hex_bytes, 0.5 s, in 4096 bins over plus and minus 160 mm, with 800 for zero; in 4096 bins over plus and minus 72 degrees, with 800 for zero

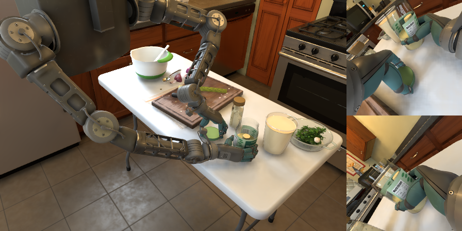R 286 687 743, 69 13 71, 71 1 -70, 72, tips 16 4 124, 21 90 125, 4 91 125, -12 93 122. L 166 725 833, 0 100 0, -100 0 6, 72, tips 15 -5 125, 21 -91 128, 4 -93 126, -13 -92 122. Base. Camera 1517, 0 60 80, 100 0 0

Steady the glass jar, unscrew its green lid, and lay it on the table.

80080080080080080068B80080080080080080080080080080080080080580081980080080065B7E4A058898107467F97E872A8207FF7D17F8800800800
